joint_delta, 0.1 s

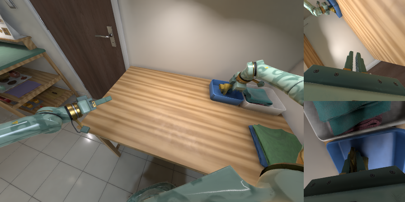R joints 68 73 -67 58 -120 69 93, 510 -684 40, 27 -21 -94, -76 55 -34, 12. L joints 91 54 -105 112 70 5 45, 542 79 158, 46 -85 -25, 56 50 -66, 9. Torso joints 257. Base. Head -17 49. Camera 175 -23 509, 63 -19 -75, -29 -96 0

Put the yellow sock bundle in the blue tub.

R473508500520511474527495 L500500500500500500500501 B500500500 E499500
